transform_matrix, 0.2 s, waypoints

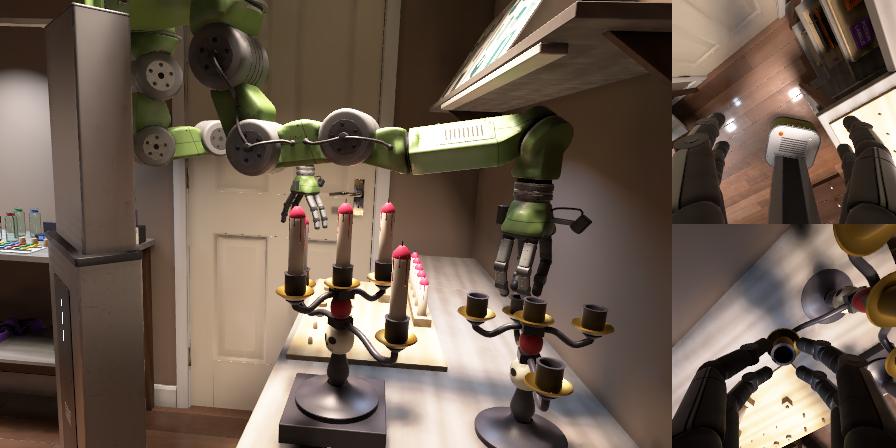R 388 -644 991, 0 1 -100, -99 -12 0, 28, tips 19 -22 147, 18 22 147, -18 22 147, -18 -22 147. L 546 180 965, 0 0 -100, 17 -99 0, 126, tips 18 74 147, 18 -74 147, -18 -74 147, -18 74 147. Base. Camera -342 -1008 1217, 64 75 -17, 76 -65 4
right matrix: 0.118 -0.993 -0.001 0.388 -0.993 -0.118 0.011 -0.644 -0.011 -0.001 -1.000 0.991; gripper: 0.028; thumb: 0.019 -0.022 0.147; index: 0.018 0.022 0.147; middle: -0.018 0.022 0.147; ring: -0.018 -0.022 0.147
left matrix: 0.985 0.172 0.000 0.546 0.172 -0.985 0.003 0.180 0.000 -0.003 -1.000 0.965; gripper: 0.126; thumb: 0.018 0.074 0.147; index: 0.018 -0.074 0.147; middle: -0.018 -0.074 0.147; ring: -0.018 0.074 0.147
base: 0.000 0.000 0.000

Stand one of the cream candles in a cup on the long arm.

right matrix: 0.253 -0.967 -0.015 0.392 -0.966 -0.253 0.046 -0.633 -0.048 0.003 -0.999 1.014; gripper: 0.029; thumb: 0.019 -0.023 0.147; index: 0.018 0.023 0.147; middle: -0.018 0.023 0.146; ring: -0.018 -0.023 0.147
left matrix: 0.985 0.172 0.000 0.546 0.172 -0.985 0.002 0.180 0.001 -0.002 -1.000 0.966
